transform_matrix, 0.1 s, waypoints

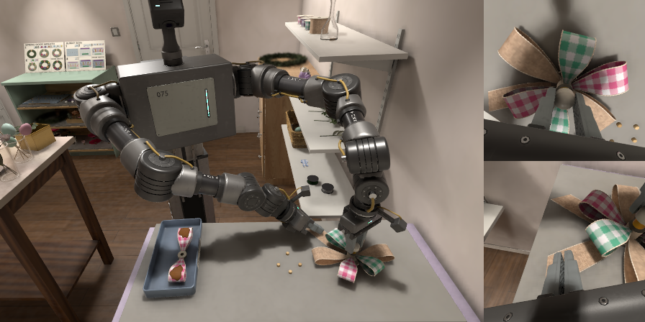R 525 280 36, 25 73 -64, 96 -11 25, 3. L 646 305 75, 0 0 -100, 15 -99 0, 26. Base. Camera 1022 -162 688, -79 31 -53, 39 92 -4
right matrix: -0.111 0.962 0.250 0.525 0.675 -0.112 0.729 0.280 0.729 0.250 -0.637 0.036; gripper: 0.003
left matrix: 0.988 0.153 -0.001 0.646 0.153 -0.988 -0.004 0.305 -0.002 0.004 -1.000 0.075; gripper: 0.026
base: 0.000 0.000 0.000

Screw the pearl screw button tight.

right matrix: -0.111 0.962 0.250 0.526 0.681 -0.109 0.724 0.279 0.724 0.251 -0.643 0.033; gripper: 0.007
left matrix: 0.694 -0.720 -0.003 0.647 -0.720 -0.694 -0.001 0.305 -0.001 0.003 -1.000 0.075; gripper: 0.018
